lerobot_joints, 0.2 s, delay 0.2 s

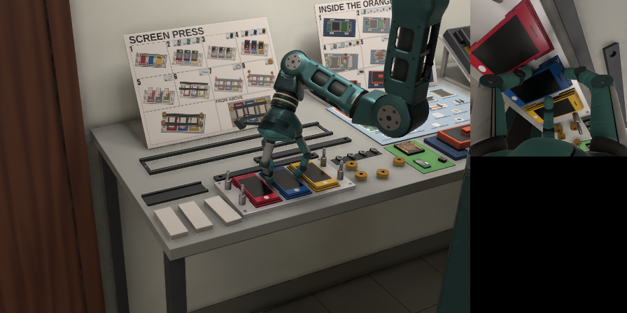R joints 20 -6 110 42 -107 93, 334 -16 891, -1 1 -100, -19 -98 -1, 63, tips 0 -41 152, 33 19 152, -36 21 152. Torso joints 802. Base. Camera -69 1199 1596, 35 -82 -46, -92 -39 1
{"j1.pos": 19.8, "j2.pos": -6.5, "j3.pos": 110.1, "j4.pos": 41.8, "j5.pos": -106.7, "j6.pos": 92.7, "grip.pos": 43, "thumb_x.pos": 0.0, "thumb_y.pos": -40.6, "thumb_z.pos": 152.3, "index_x.pos": 32.6, "index_y.pos": 18.8, "index_z.pos": 151.7, "middle_x.pos": -35.9, "middle_y.pos": 20.7, "middle_z.pos": 152.4, "t1.pos": 802.1, "forward.pos": 0.0, "left.pos": 0.0, "turn_left.pos": 0.0}

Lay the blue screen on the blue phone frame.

{"j1.pos": 19.9, "j2.pos": -6.5, "j3.pos": 110.6, "j4.pos": 42.0, "j5.pos": -107.1, "j6.pos": 93.1, "grip.pos": 45, "thumb_x.pos": 0.0, "thumb_y.pos": -41.5, "thumb_z.pos": 152.3, "index_x.pos": 33.6, "index_y.pos": 19.3, "index_z.pos": 151.7, "middle_x.pos": -35.9, "middle_y.pos": 20.8, "middle_z.pos": 152.3, "t1.pos": 802.2, "forward.pos": 0.0, "left.pos": 0.0, "turn_left.pos": 0.0}
